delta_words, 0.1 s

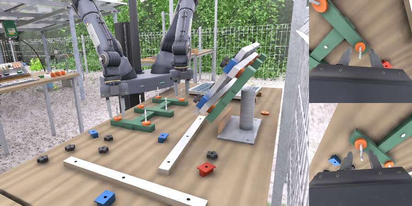R -171 305 891, 7 97 -25, 96 0 28, 42. L 125 296 1148, 0 100 0, 97 0 26, 48. Base. Camera 362, -2 29 96, 100 5 0

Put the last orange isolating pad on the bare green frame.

R right 3 up 4 near 51 ccw 2 open 4 L right 11 up 46 near 7 tipnear 5 cw 4 tipright 1
